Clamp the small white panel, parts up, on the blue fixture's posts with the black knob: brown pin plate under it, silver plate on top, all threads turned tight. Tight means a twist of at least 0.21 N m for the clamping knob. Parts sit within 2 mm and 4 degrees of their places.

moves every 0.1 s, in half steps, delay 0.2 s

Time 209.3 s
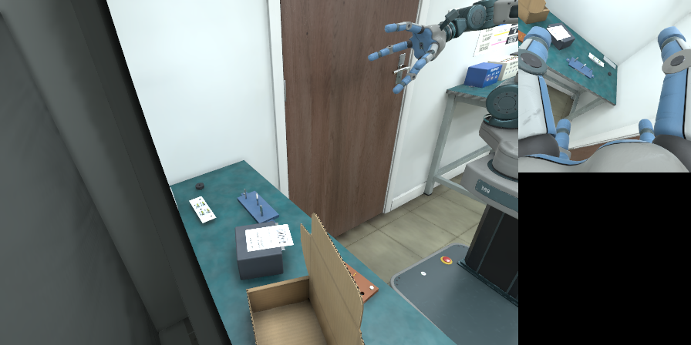C532 R596550474411530467466503594160t500407658i593500658m500593658r407500658e708525461

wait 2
R499500498
B500500498
B500500497
R499500498 B500500496
R499500498500498500500 B500500496
R500500496 B500500495
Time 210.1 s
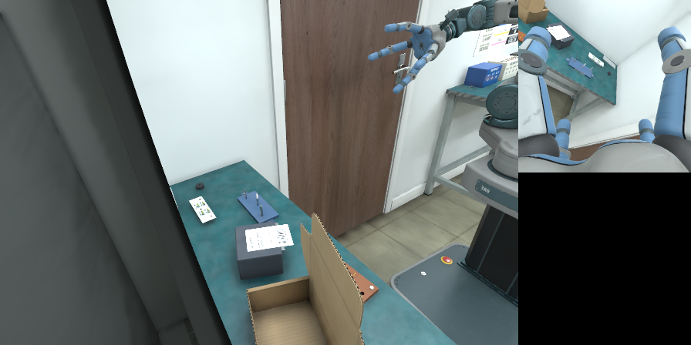C532 R596550474411530467466503594160t500407658i593500658m500593658r407500658e708525461

R497500495 B500500494
R498500492500498500500 B500500494
R498500492 B500500493
R496500493500498500500 B500500493
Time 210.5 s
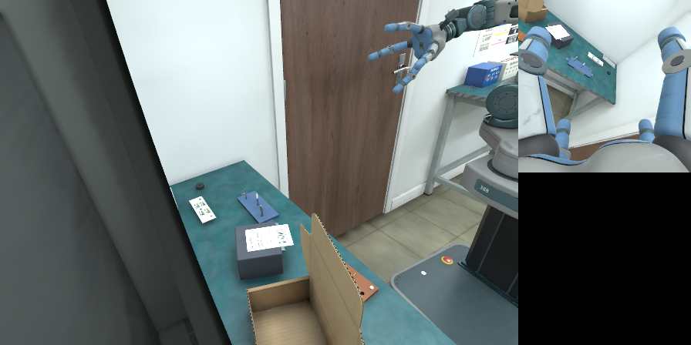C532 R596550474410530468467502594160t500407658i593500658m500593658r407500658e708525461

R497500490500496500500 B500500492
R497500488 B500500491
R497500488500498500500 B500500490
R496500487500496500500 B500500490
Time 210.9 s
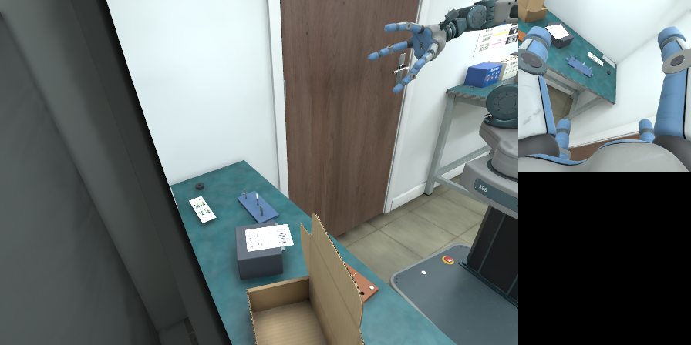C532 R596550475410530468467503594160t500407658i593500658m500593658r407500658e708525462

R496500487500496500500 B500500489
R496500487500496500500 B500500488
R495500485500496500500 B500500488
R494500483500494500500 B500500488
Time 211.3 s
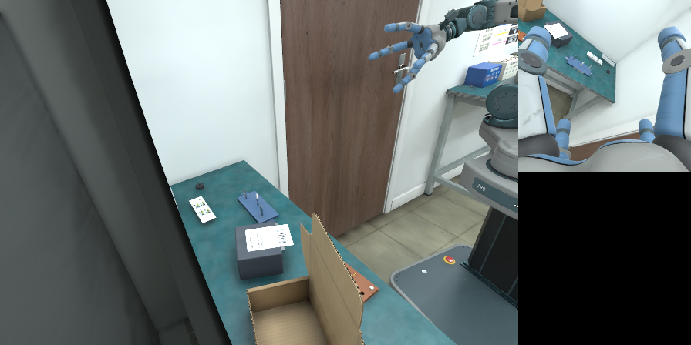C532 R596550476410530469468503595160t500407658i593500658m500593658r407500658e709526462

R494500483500494500500 B500500487
R496500482500494500500 B500500486
R495500480500494500500 B500500485
R494500478500494500500 B500500484
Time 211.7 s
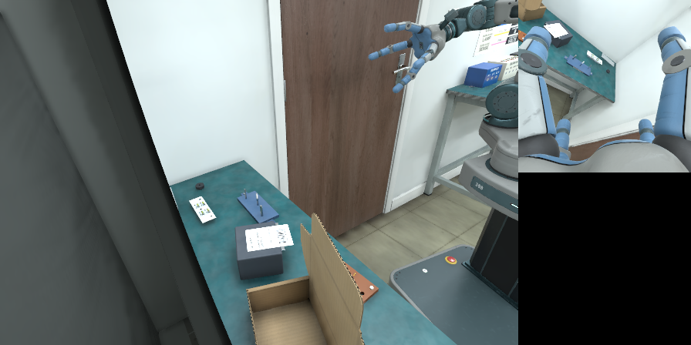C532 R596550476410530469468502595160t500407658i593500658m500593658r407500658e709525462

R492500479500494500500 B500500484
R492500479500494500500 B500500484
R493500477500494500500 B500500483
R493500477500494500500 B500500482
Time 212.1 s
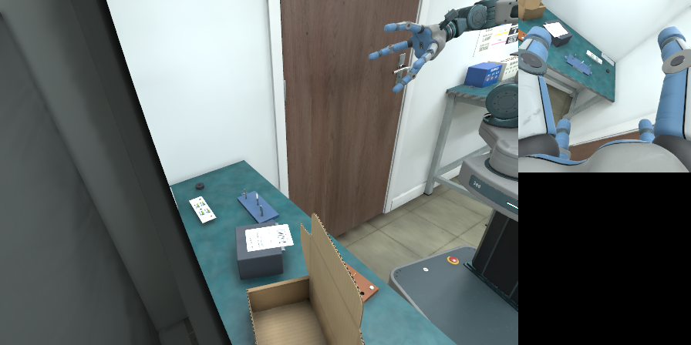C532 R596550476410530469468503595160t500407658i593500658m500593658r407500658e709526463

R493498477500494500500 B500500482
R492500475500492500500 B500500482
R491500473500492500500 B500500481
R491500473500492500500 B500500481
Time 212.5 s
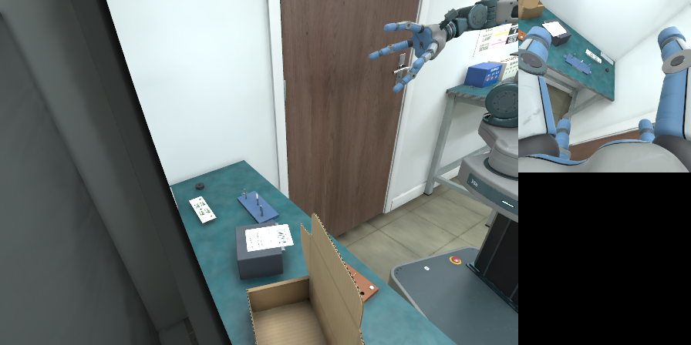C532 R597550477410530470469502595160t500407658i593500658m500593658r407500658e710526463

R491500473500492500500 B500500480
R491500473500492500500 B500500480
R491500473500492500500 B500500479
R490500471500492500500 B500500479
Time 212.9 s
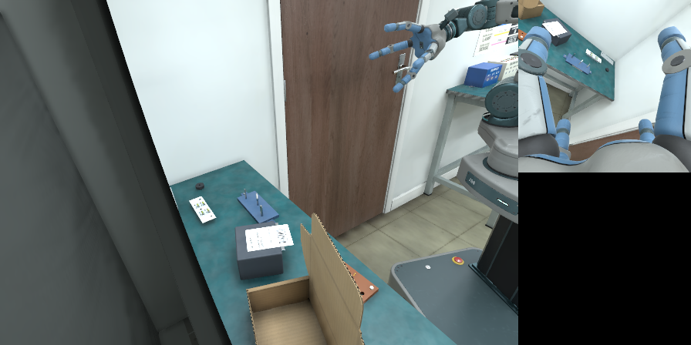C532 R597550477410531470469502595160t500407658i593500658m500593658r407500658e711526464

R489500470500492500500 B500500478
R489500470500492500500 B500500478
R489498470500490500500 B500500478
R489498470500490500500 B500500478
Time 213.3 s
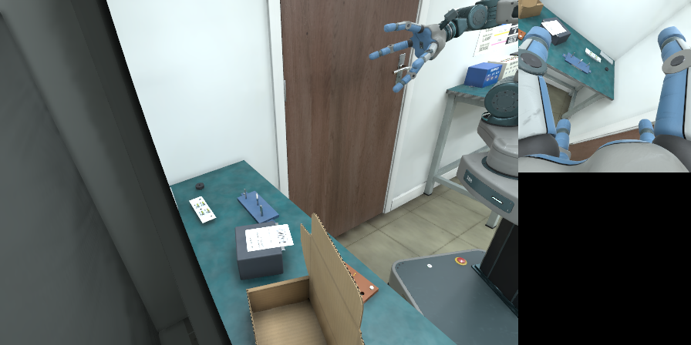C532 R597550478410531470470502595160t500407658i593500658m500593658r407500658e712526464

R489500470500490500500 B500500477
R491500469500492500500 B500500477
R490500467500492500500 B500500477
R489500468500490500500 B500500476
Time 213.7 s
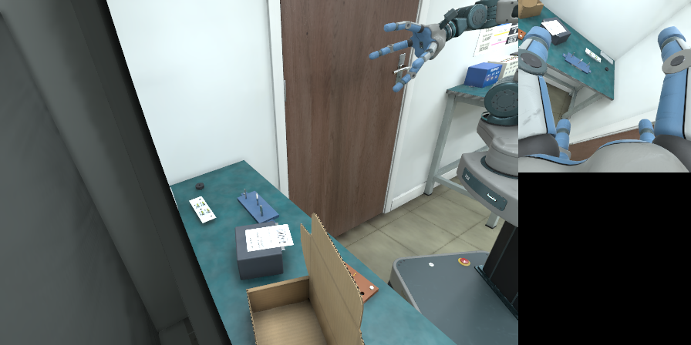C532 R597550478410531470470502595160t500407658i593500658m500593658r407500658e712526465

R488500466500490500500 B500500476
R489500468500490500500 B500500476
R490500465500490500500 B500500476
R490500465498490501500 B500500476
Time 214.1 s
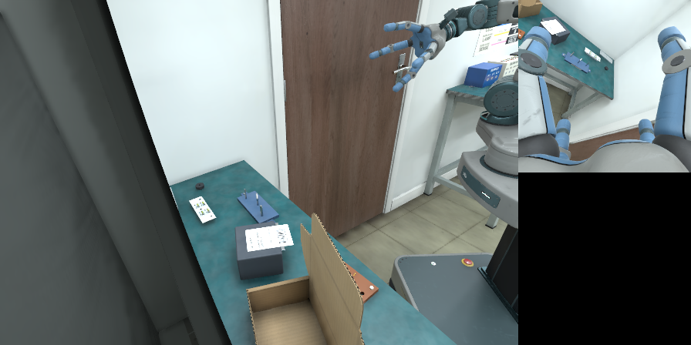C532 R597550478409531471470502595160t500407658i593500658m500593658r407500658e714527466

R488500466498490501500 B500500476
R488500466500490500500e500498518 B500500475
R488500466500490500500 B500500475
R490500465500490500500 B500500475
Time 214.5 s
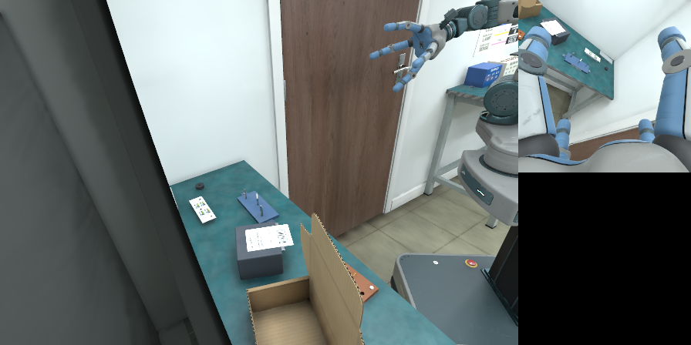C532 R597550478409531471470503595160t500407658i593500658m500593658r407500658e715527468

R489500463500490500500 B500500476
R488500466500490500500 B500500476
R490498465501490502500 B500500475
R490500465500490500500 B500500475
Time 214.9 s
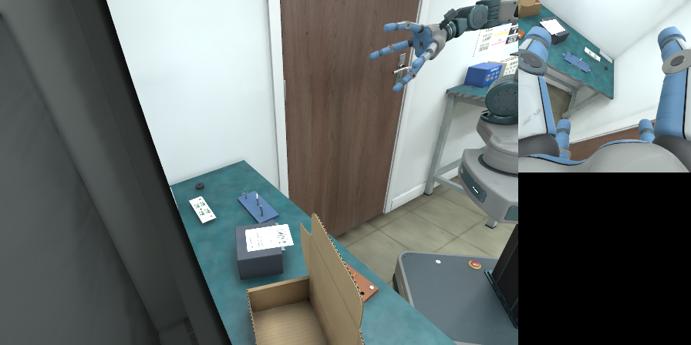C532 R597550478409531471470503595160t500407658i593500658m500593658r407500658e717527469

R488500466500490500500 B500500475
R488500466500490500500 B500500476
R489500463500490500500 B500500476
R489500463500490500500 B500500476
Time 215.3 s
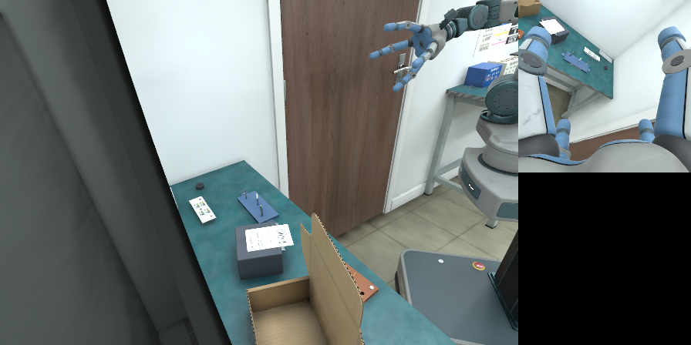C532 R597550479409531471471502596160t500407658i593500658m500593658r407500658e718527471

R488500466500490500500 B500500475
R488500466500490500500 B500500475
R488500466500490500500 B500500476
R490500465500490500500 B500500477
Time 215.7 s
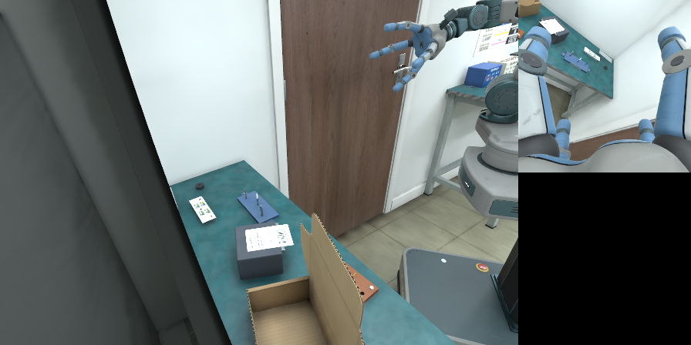C532 R597550479409531471471503596160t500407658i593500658m500593658r407500658e719528473

R490500465500490500500 B500500477
R490500465500490500500 B500500477
R489500468500490500500 B500500477
R489500468500490500500 B500500477
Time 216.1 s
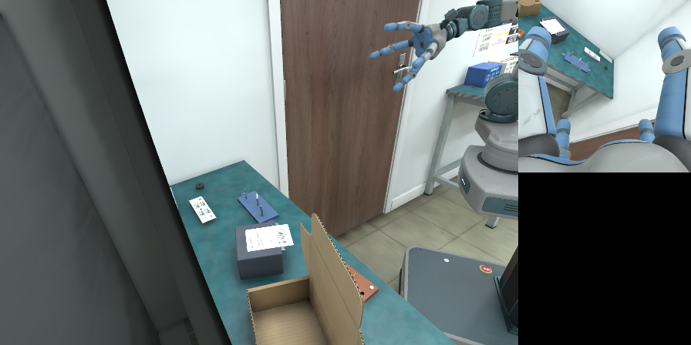C532 R597550478409531471471502596160t500407658i593500658m500593658r407500658e720528474

R489500468498490501500 B500500477
R489500468498490501500 B500500478
R489500468500490500500 B500500479
R489500470500492500500 B500500479
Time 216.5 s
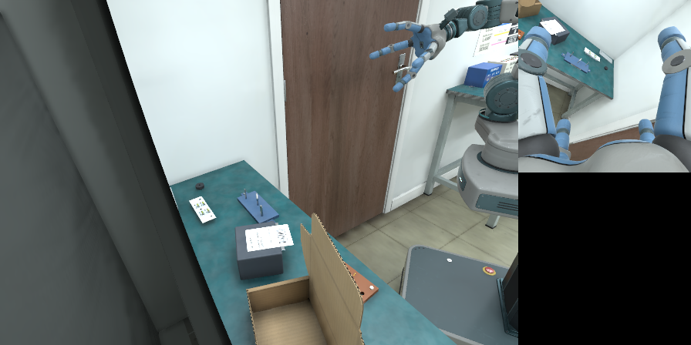C532 R597550478409530471470503595160t500407658i593500658m500593658r407500658e721528477

R489500470500492500500 B500500479
R491500469500490500500 B500500479
R490500471500490500500 B500500480
R490500471500492500500 B500500481
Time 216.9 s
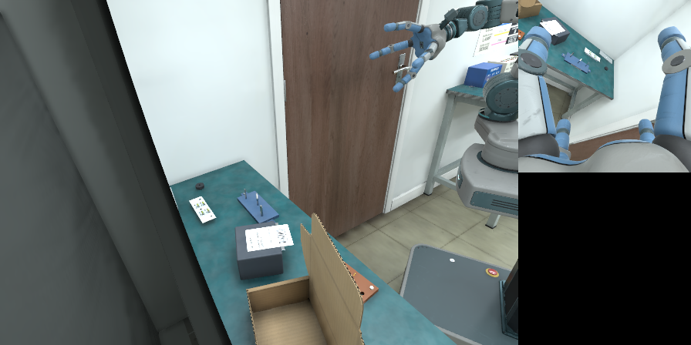C532 R597550478409530471470503595160t500407658i593500658m500593658r407500658e722528478

R490498471500492500500 B500500481
R490500471500492500500 B500500481
R491500473501492502500 B500500482
R491500473501492502500 B500500482
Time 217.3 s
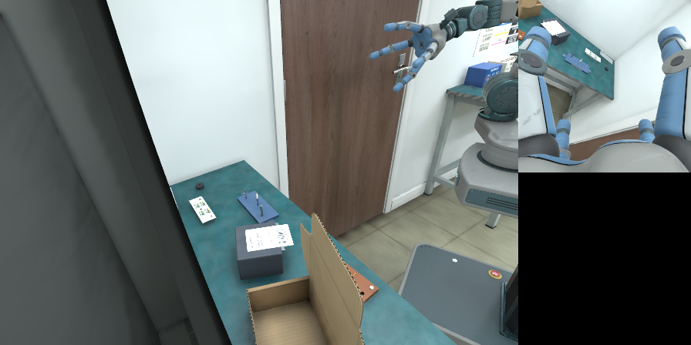C532 R597550478410531470470503595160t500407658i593500658m500593658r407500658e722528480

R491500473500492500500 B500500483
R492500475500492500500 B500500483
R490500476500494500500 B500500484
R491498478500494500500 B500500485
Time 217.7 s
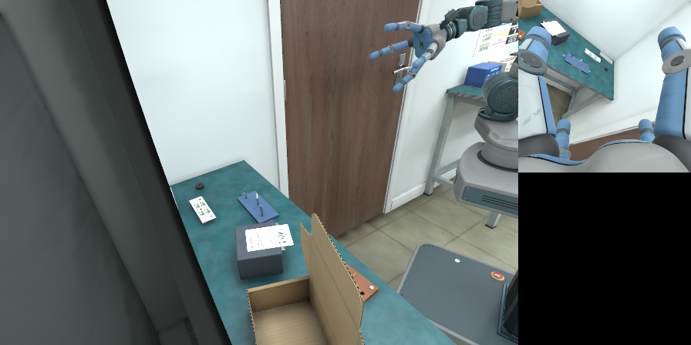C532 R597550478410530470469502595160t500407658i593500658m500593658r407500658e723528481

R493500477500492500500 B500500486
R493500477500494500500 B500500486
R494498478500494500500 B500500486
R493500481500494500500 B500500486
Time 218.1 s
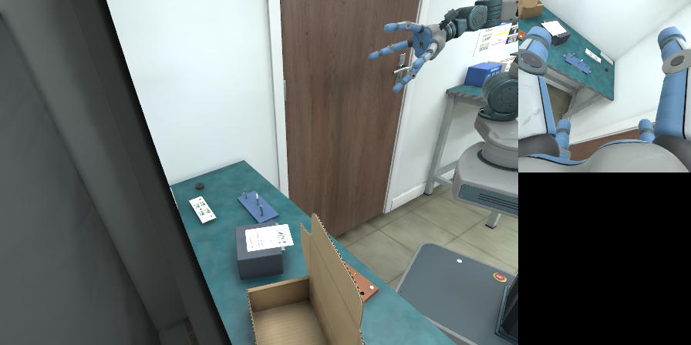C532 R597550477410530470469502595160t500407658i593500658m500593658r407500658e723527483

R493500481500494500500 B500500487
R493500481500494500500e494492510 B500500488
R493500481500494500500 B500500489
R496500482 B500500490
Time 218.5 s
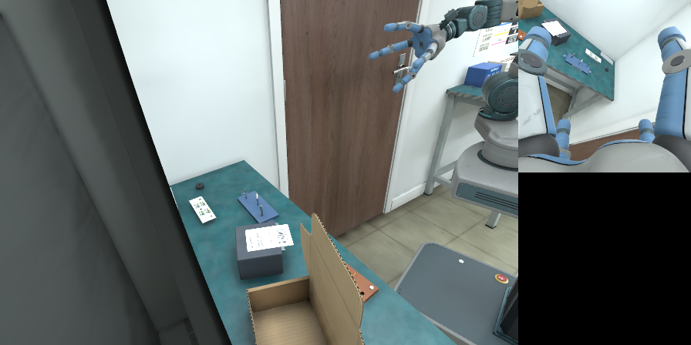C532 R597550477410531470469502595160t500407658i593500658m500593658r407500658e724527484

R494500483500496500500 B500500491
R495500485500496500500 B500500491
R496500487500496500500 B500500491
R497500488500496500500 B500500492
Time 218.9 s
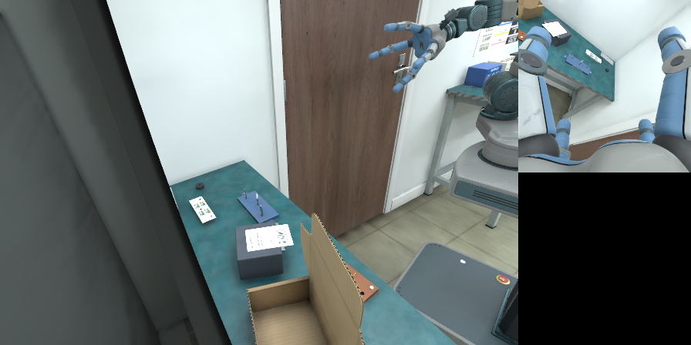C532 R596550477410531470469502595160t500407658i593500658m500593658r407500658e724526486

R497500488500496500500 B500500493
R497500488500496500500 B500500494
R497500488 B500500495
R497500490500498500500 B500500495
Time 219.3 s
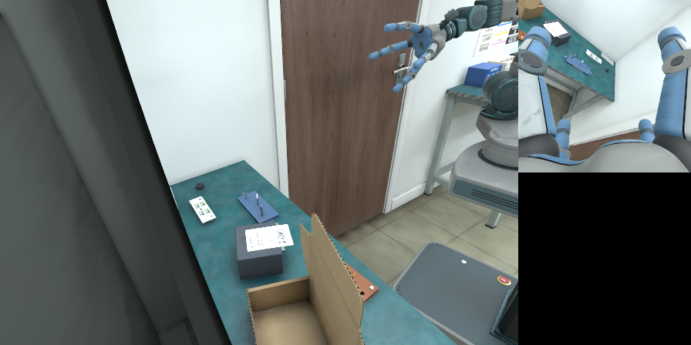C532 R596550476410531469468502595160t500407658i593500658m500593658r407500658e724526486

R498500492500498500500 B500500496
R497500495500498500500 B500500497
R497500495500498500500 B500500498
R498500496500498500500 B500500498
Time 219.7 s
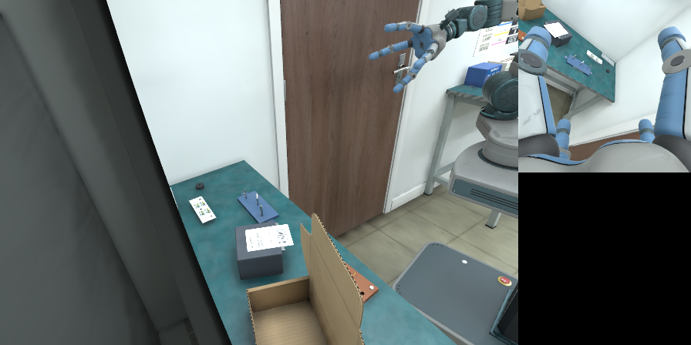C532 R596550476410531469468502595160t500407658i593500658m500593658r407500658e724526487

R498500496
R498500496
hold
R501500497500498500500
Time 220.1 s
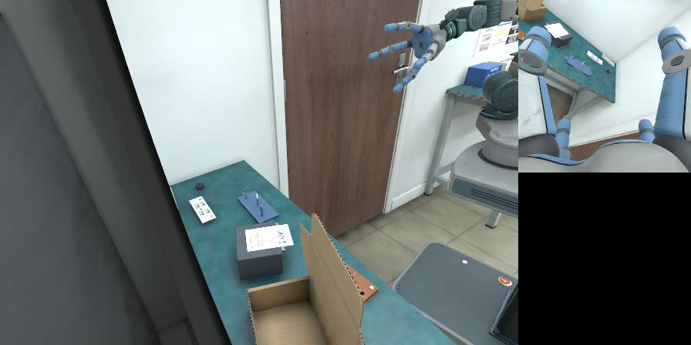C532 R596550475410531468467502594160t500407658i593500658m500593658r407500658e724526487

hold
hold
hold
B504500505
B509500513
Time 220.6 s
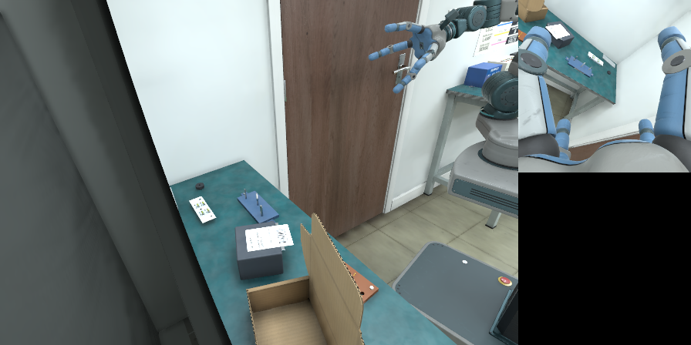C532 R596550475410531467467502594160t500407658i593500658m500593658r407500658e723526487

B515500522
B522501530
R497500499 B528501538
B532501545
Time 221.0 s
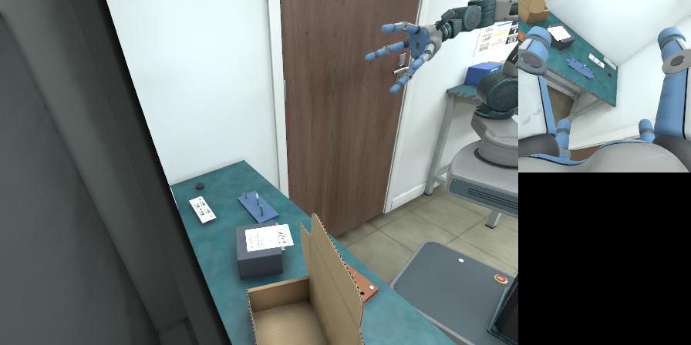C532 R593550474412530464463502593160t500407658i593500658m500593658r407500658e719526491

B537502551
B542502558
R498502501 B546503563
B549503568
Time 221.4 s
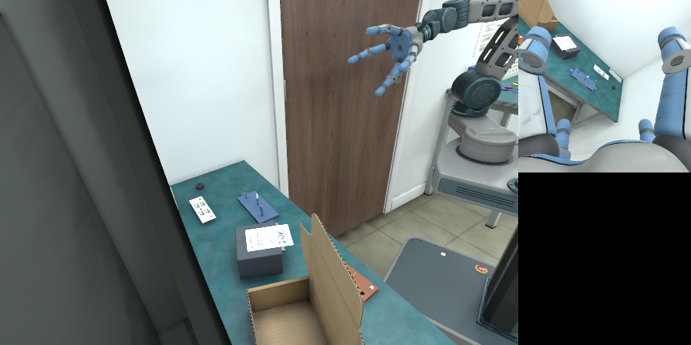C532 R577550468419530451449502586160t500407658i593500658m500593658r407500658e696526507

B552504571
B555504574
B557504577
R499500498 B558504578
